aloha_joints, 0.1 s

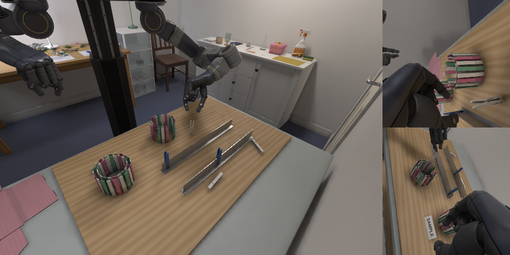R joints 68 93 -73 110 115 -71 -26, 404 -168 250, 0 0 -100, 36 93 0, 14, tips 15 26 124, 15 68 125, 7 44 74, -10 41 66, -21 39 59. L joints 78 56 -74 93 109 -86 -124, 447 240 131, 56 -38 -74, 52 86 -4, 14, tips 15 -27 124, 15 -67 126, 6 -43 74, -10 -40 66, -21 -39 59. Torso joints 603. Base. Camera 942 -14 473, -70 36 -61, 42 90 4
[1.358, 0.976, -1.287, 1.624, 1.897, -1.508, -2.161, 0.14, 0.015, -0.027, 0.124, 0.015, -0.067, 0.126, 0.006, -0.043, 0.074, -0.010, -0.040, 0.066, -0.021, -0.039, 0.059, 1.183, 1.630, -1.279, 1.911, 2.005, -1.234, -0.453, 0.15, 0.015, 0.026, 0.124, 0.015, 0.068, 0.125, 0.007, 0.044, 0.074, -0.010, 0.041, 0.066, -0.021, 0.039, 0.059, 0.603, 0.000, 0.000, 0.000]

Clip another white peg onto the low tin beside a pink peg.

[1.270, 1.069, -1.297, 1.590, 1.890, -1.533, -2.025, 0.15, 0.015, -0.026, 0.124, 0.015, -0.067, 0.126, 0.006, -0.043, 0.074, -0.010, -0.040, 0.066, -0.021, -0.039, 0.059, 1.184, 1.629, -1.280, 1.912, 2.004, -1.233, -0.453, 0.15, 0.015, 0.027, 0.124, 0.014, 0.068, 0.125, 0.006, 0.044, 0.074, -0.010, 0.041, 0.065, -0.021, 0.039, 0.059, 0.603, 0.000, 0.000, 0.000]
